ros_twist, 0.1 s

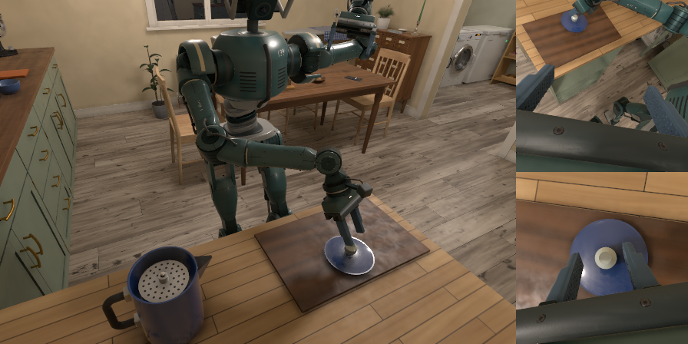R 648 -8 91, 49 18 -85, 34 -94 0, 50. L 254 230 445, 49 -56 -67, -70 -71 9, 110. Base. Camera 991 -479 637, -73 39 -57, 46 89 3

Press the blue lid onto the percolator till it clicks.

right_twist: {linear: {x: 0.000, y: 0.000, z: 0.000}, angular: {x: 0.00, y: 0.00, z: 0.00}}
right_gripper: {position: 0.050}
left_twist: {linear: {x: 0.000, y: 0.000, z: 0.000}, angular: {x: 0.00, y: 0.00, z: 0.00}}
left_gripper: {position: 0.110}
cmd_vel: {linear: {x: 0.000, y: 0.000}, angular: {z: 0.00}}
